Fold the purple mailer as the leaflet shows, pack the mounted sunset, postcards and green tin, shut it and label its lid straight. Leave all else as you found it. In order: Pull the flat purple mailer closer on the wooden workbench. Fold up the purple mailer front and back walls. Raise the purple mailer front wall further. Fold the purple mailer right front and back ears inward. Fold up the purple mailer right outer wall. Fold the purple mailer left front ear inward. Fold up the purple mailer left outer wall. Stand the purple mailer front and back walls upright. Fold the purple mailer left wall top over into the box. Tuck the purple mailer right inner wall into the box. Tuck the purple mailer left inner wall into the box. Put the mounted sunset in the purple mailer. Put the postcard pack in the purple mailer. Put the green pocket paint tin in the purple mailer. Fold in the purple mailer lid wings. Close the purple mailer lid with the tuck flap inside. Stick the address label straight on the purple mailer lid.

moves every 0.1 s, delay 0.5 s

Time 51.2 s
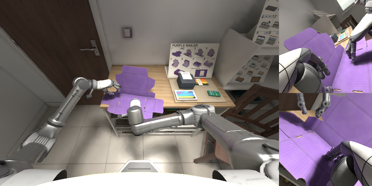C550 R492659345500599513500487599104t509490632i525612635m507613635r489613632e581613309 L457640373534593516416537461027t515471634i525428635m506428635r489427631e390621277 E500550

L503501502
L502500501
hold
Rm500488502
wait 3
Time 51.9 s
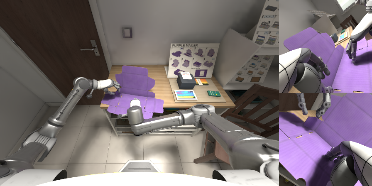C550 R492659345500599513500487599104t509490632i525612635m507613635r489613632e581613309 L458641373534593516416537461027t515471634i525428635m506428635r489427631e391622278 E500550

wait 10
L501500500500501500500
hold
L501499499
hold
hold
hold
hold
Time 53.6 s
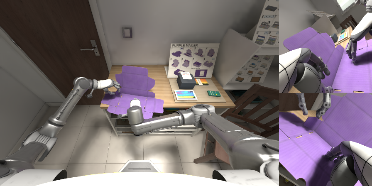C550 R492659345500599513499487599104t509490632i525612635m507613635r489613632e581613309 L458641373534593515416537462027t515471634i525428635m506428635r489427631e391621278 E500550

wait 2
R506494491499501500500t501506502i500499501m500486502r500499500 L502499500499503503500t500502500i500497500m500497500r500497500
R509484483501501500500t501507503i500496501m500492502e507498499 L503499500499506506500
R506483484503501500500t500503501m500503499r500497500 L504498499498507507500t499504500i500496500m500495500r500495500
R500488488504502500500t500502500i500501500m500504498r500499500 L504497497498507507500t500502500m500498500r500498500
R496494492505502499500i500502498r500496500 L503497498498507507500t499505500i500496500m500496500r500496500
R494496494506502499500t500502499m500498499r500496500 L503498499498507507500t500502500i500498500m500499500r500499500
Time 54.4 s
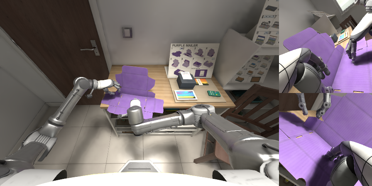C550 R492659345500599513500487599104t509491632i525612635m507610636r489613632e582613309 L458641373534593515415537462027t515471634i525428635m506428635r489427631e390621279 E500550

R494497495506502500500t500502500m500498500r500496500 L504498499498507507500t499505500i500496500m500495500r500496500
R495498495506502500500t501503500i500501498m500497500r500496500 L505499498498507507500t500502500i500499500m500498500r500498500
R494497495506502499500t501503500i500499498m500496500r500496500 L506499498498507507500t499505500i500496500m500495500r500495500
R494497496506502499500t501504500i500503499m500495500r500496500 L507500498498507507500t500501500i500498500m500499500r500498500
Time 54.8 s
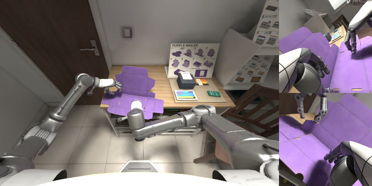C550 R494654339500598517502483598094t510496634i525605637m507606636r489611632e581613308 L459641373526596510409528469034t514474634i525424635m506424635r489423631e390617283 E500550

R494498496506502499500t501504500i500508499m500496500r500496500 L508501498498507507500t499504500i500495500m500496500r500496500
R494498497505502499500t500509500i500496500m500497500r500494500e489501502 L511503498498507507500t500501500i500498500m500499500r500499500
R494498497505501500500t500501500i500499500r500499500e489500502 L520511496499506506500t499505500i500496500m500496500r500496500
R494498497506502500500t500502500i500496499m500496500r500498500e489501500 L528521494499504505500t499505500i500496500m500495500r500495500
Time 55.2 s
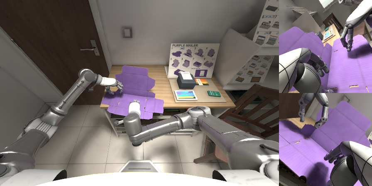C550 R491652338502596526505474596090t510499634i525605637m507604635r489606632e577615307 L460641372517598505404517479042t514479634i525420635m506420635r489419631e390613290 E500550

R494498496506502500500t500502500i500497499m500495500r500496500 L528530494
R493498496506502499500t501504500i500492499m500495500 L522534495500501501500
R493499497506502499500t501504500i500490500m500495500r500495500 L512526496
R493499496506502500500t501504500i500490500m500495500r500495500e489508493 L504514497
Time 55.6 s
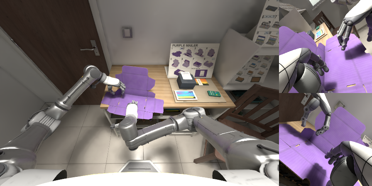C550 R488651337504594534507465594083t511504634i525608636m507599635r489600631e571616307 L463642371507600500401507489049t513482634i525416635m506416635r489416631e393609297 E500550

R494499496507502500500t501504500i500494500m500495500r500495500e490510490 L500508498
R494500496507502499500t501504500i500495500m500495500r500495500e490509490 L500509499
R493501497507501499500t501504500i500495500m500496500r500495500e489508491 L500509499
R493501497507501499500t501504500i500495500m500496500r500495500e489508491
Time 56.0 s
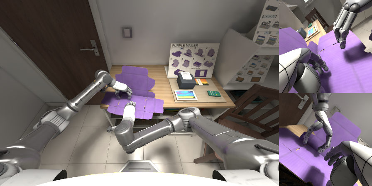C550 R484650336506590543510456589071t512508634i524599635m506593635r489595631e564618306 L474656369502600499400502493058t513486634i525412635m506411635r489411631e402615298 E500550

R493500498507502499500t501504500i500495500m500496500r500495500e490509490
R493501498508502500500t501504500i500495500m500495500r500495500e489510488
R493504496510502499500t501504500i500495500m500496500r500495500e489510486 Li500499501
R493508495513502498500t501504500i500495500m500496500r500495500e488510485 Lt500499501
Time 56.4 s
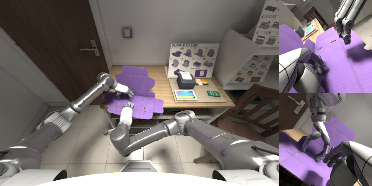C550 R482650336508586551512448585061t512513634i524591635m506588635r489590631e561621304 L474657370501600500400501493059t512487634i525412635m506412635r489411631e402615299 E500550

R494513494515501498500t501504500i500495500e489512482 Lm500500501
R496517494517501498500t501504500e490513478
R498520494518500497500t501511498i500494499m500497499e490513476 Lm500500501
R499521496516500497500t500499500i501500500m500499500e492512477
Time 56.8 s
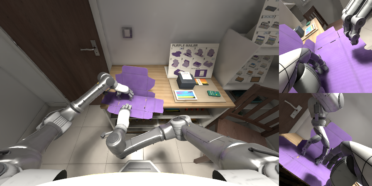C550 R479650335511579560513439578050t513517634i524584635m506582635r489584632e556625299 L474657370500600500400500493059t512487634i525412635m506412635r489411631e402615299 E500550

R501513505510499499500t500504500i500498500m500499500e498509485
R504504515503499500500t499496501i500502501m500501501e505505493
R505500520e508503497 Lt500499500i500498499
R505499519t500499500i500499500m500499500r500498500e507503497
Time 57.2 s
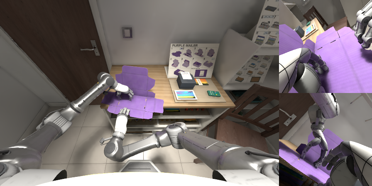C550 R476656333516560578512420559039t514523634i524578635m506578635r489579632e549632288 L474657370501600500400501493059t512487634i525412636m506412635r489411631e402615299 E500550

R503498511t500503500r500497500e505503496
R501496502t501513498i500493499m500496499r500495500e503503495 Li500501500
R501495498t500502500i500497500m500497500r500497500e502503494
R501493498t499500500i500499500m500499500r500497500e502503494 Lm501499500
